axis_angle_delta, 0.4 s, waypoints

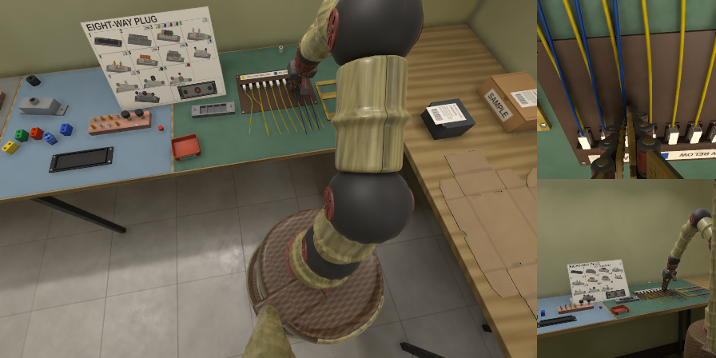R 639 -285 32, 44 -15 -88, 33 94 0, 1. Base. Camera 30 160 736, 37 -20 -91, -47 -88 0

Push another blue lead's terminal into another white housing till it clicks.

position: 1.0 -0.3 0.0; gripper: 0.0
